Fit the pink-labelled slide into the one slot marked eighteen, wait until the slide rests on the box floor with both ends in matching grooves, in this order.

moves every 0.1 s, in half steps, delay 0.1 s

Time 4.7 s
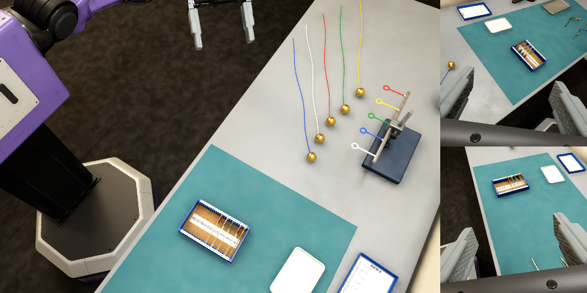C563 R425637240567554551568484428094e307621227 L500630370514556418403493479094e441654453

hold
L501506487500496500500e498492504
L503516466503492500500e497482510
L502530434506484501500e498456518
L505546405510476503500e508436519
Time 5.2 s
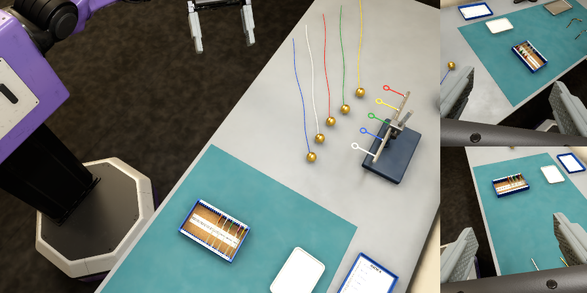C563 R425637241567554551568484428094e307621227 L500633365518557420404493474094e440652454

L505556383510470503500e519414516
L505564373510468503500e537402500
L503566370508468504500
L503568370508468504500
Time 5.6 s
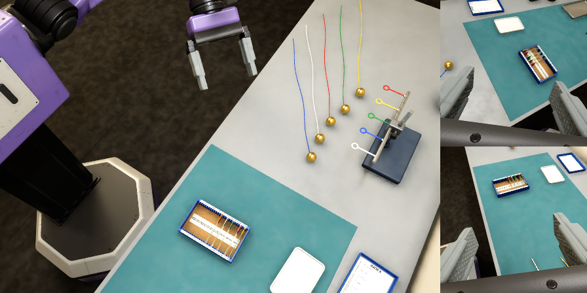C563 R425637240567554551568484428094e307621227 L502642346529562427410493458094e445638455

L504570372508466504500
L504572372510466503500
L503574374508466501500
L503576374508468501500
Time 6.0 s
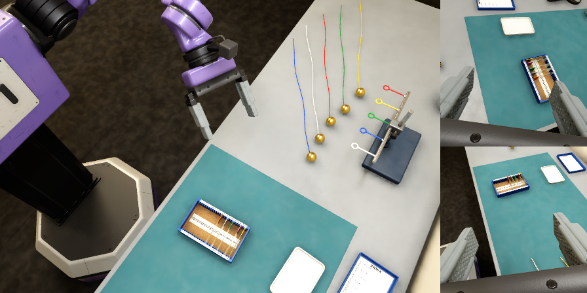C563 R425637241567554551568484428094e307621227 L503652329539566436418494444094e457616445

L502578376510468503500
L502580376510468503500
L501584378510468503500
L500586380508468501500
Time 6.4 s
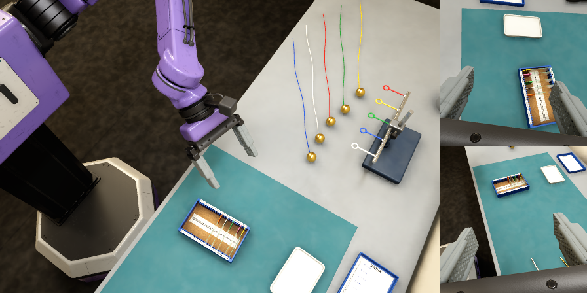C563 R425637240567554551568484428094e307621227 L504666309548571449430496429094e468600420

L500592384507468503500
L501596388507466503500
L499590402507468503500
L499580420507474503500
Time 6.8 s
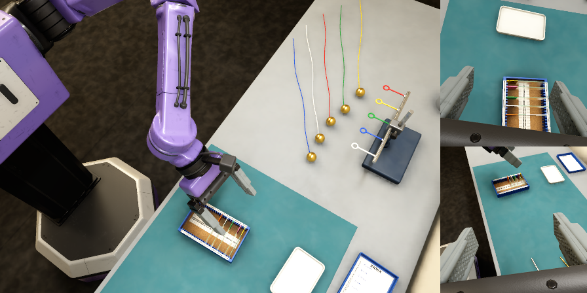C563 R425637240567554551568484428094e307621227 L504680292555574461443499418094e473601392

L497556445506482501500
hold
L499514488
hold
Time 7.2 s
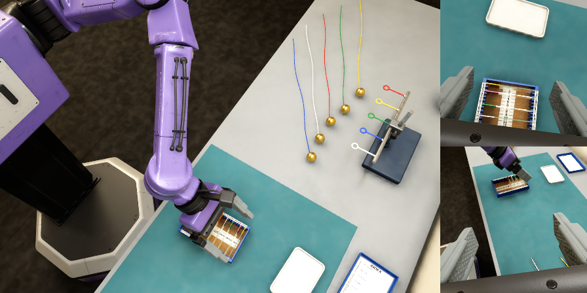C563 R425637240567554551568484428094e307621227 L504685287556575466448500415094e472605380

hold
hold
L502502499500500500496
L502518499
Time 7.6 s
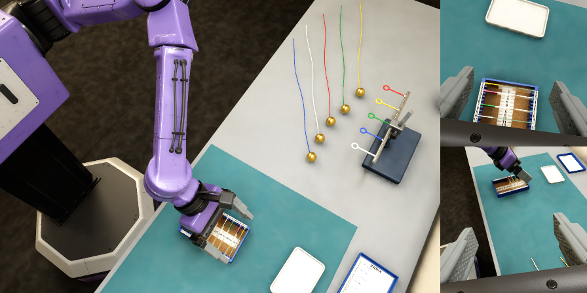C563 R425637240567554551568484428094e307621227 L504686287557575466448500415090e472605380

L503534500500500500496
L503542500
L501538502500500500496
L500528500
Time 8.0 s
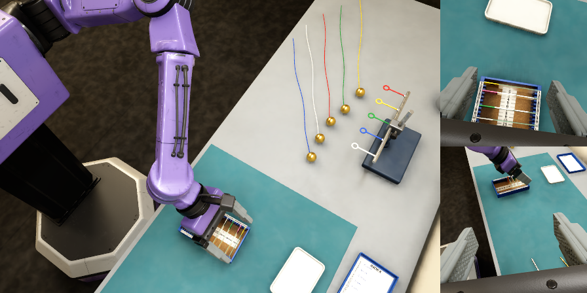C563 R425637240567554551568484428094e307621227 L504691287557575466448500414082e473608379

L498516501
L500508500
L500504500
hold
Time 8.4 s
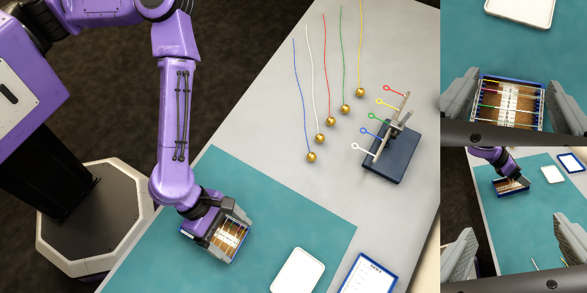C563 R425637240567554551568484428094e307621227 L504693287557575466448500414082e473609378

L500500500500500500496
L500500500
L500500500499500498496
hold
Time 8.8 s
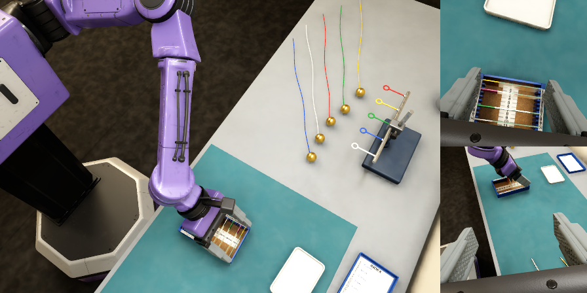C563 R425637240567554551568484428094e307621227 L504693287557575466448500414075e473609378

L500500500500500500496
hold
hold
hold
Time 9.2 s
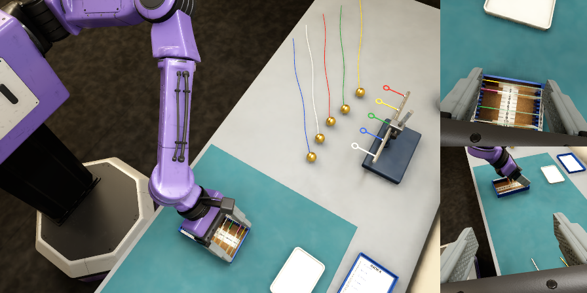C563 R425637240567554551568484428094e307621227 L504693287557575466448500414075e473609378

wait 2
L500494500
L500484500
L500472500
L498464501
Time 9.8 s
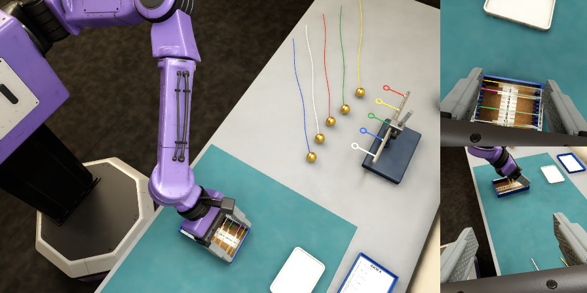C563 R425637240567554551568484428094e307621227 L504691287557575466448500415075e473608379

L497460502
L490462507
L470472519
L444482535
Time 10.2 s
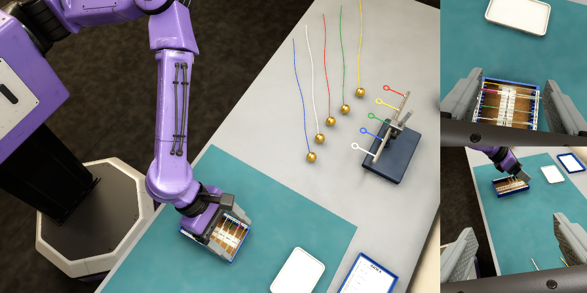C563 R425637240567554551568484428094e307621227 L503686288557575466448500415075e472605381

L423492548
L417500552
L433510543
L452518529
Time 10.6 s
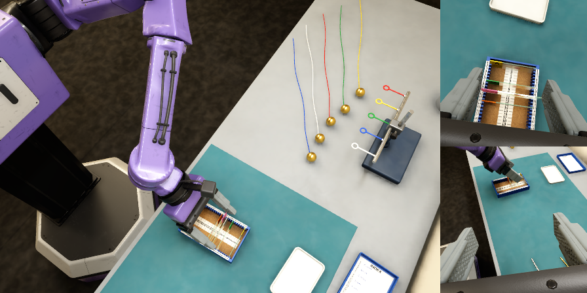C563 R425637240567554551568484428094e307621227 L493685294557575465448500415075e472601385

L474520516
L487518507
L495512504
hold
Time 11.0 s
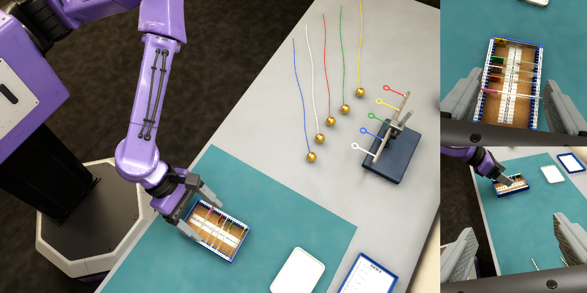C563 R425637240567554551568484428094e307621227 L488687297557575466448500414075e472602385

hold
hold
L500506500
L500510500
L500516500
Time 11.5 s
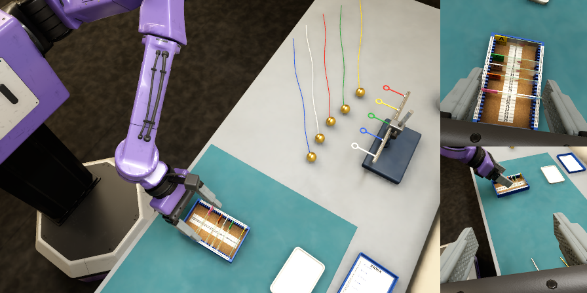C563 R425637240567554551568484428094e307621227 L488689297557575466448500414075e472602385

L500520500
L500520500
L500520500
L500516500
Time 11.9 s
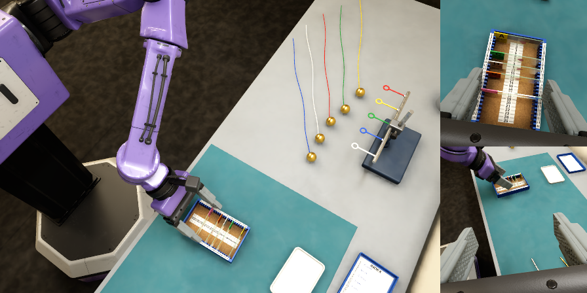C563 R425637240567554551568484428094e307621227 L488691297557575466448500414075e473604384

L500514500
hold
hold
hold
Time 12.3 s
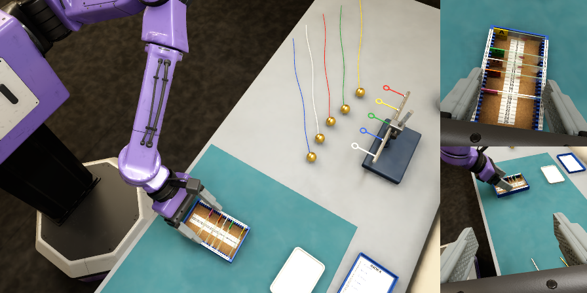C563 R425637240567554551568484428094e307621227 L488693297557575466448500414075e473605383

L500502500500500500520
R500500500
hold
hold
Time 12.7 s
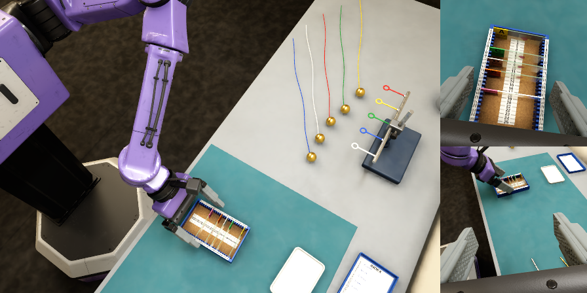C563 R425637240567554551568484428094e307621227 L488693297557575466448500414094e473605383

L498496501
L498482501
L497464502
L490434507
L479410512
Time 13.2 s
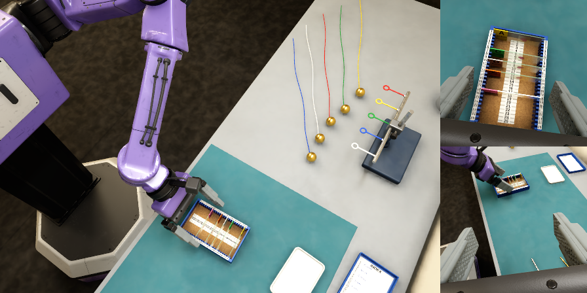C563 R425637240567554551568484428094e307621227 L488690297557575466448500414094e472603385

L466396522
L455394527
L449406532
L451420531
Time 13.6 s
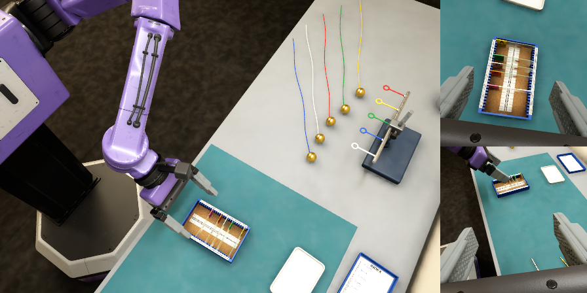C563 R425637240567554551568484428094e307621227 L482674300557575465448500415094e469594392

L465448523
hold
hold
hold
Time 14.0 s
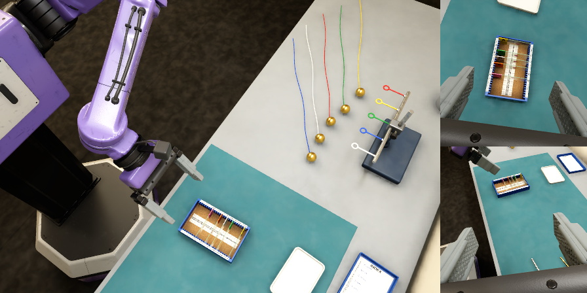C563 R425637240567554551568484428094e307621227 L478667303557575466448500415094e467590395

hold
hold
hold
hold
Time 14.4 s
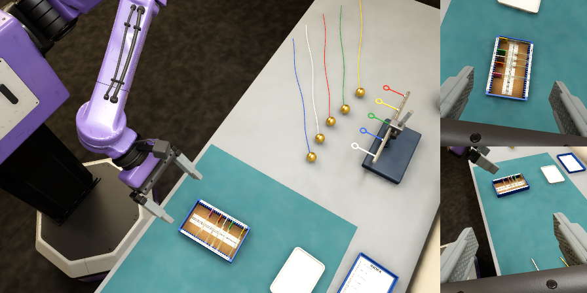C563 R425637240567554551568484428094e307621227 L478667303557575466448500414094e467590395

hold
hold
hold
hold
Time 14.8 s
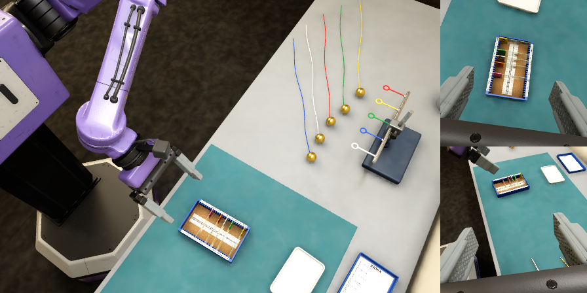C563 R425637240567554551568484428094e307621227 L478667303557575466448500414094e467590395

hold
hold
hold
hold
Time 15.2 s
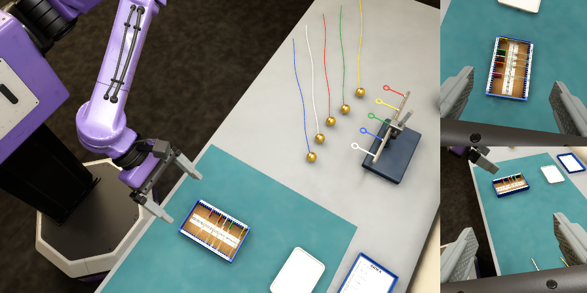C563 R425637240567554551568484428094e307621227 L478667303557575466448500414094e467590395

hold
hold
hold
hold
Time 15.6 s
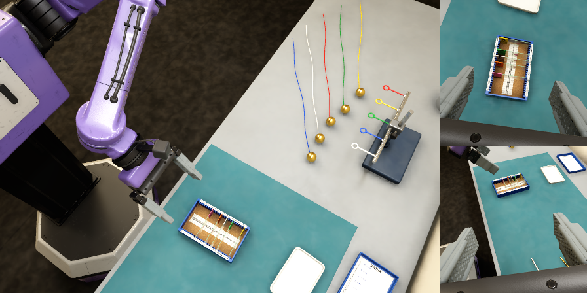C563 R425637240567554551568484428094e307621227 L478667303557575466448500414094e467590395

done
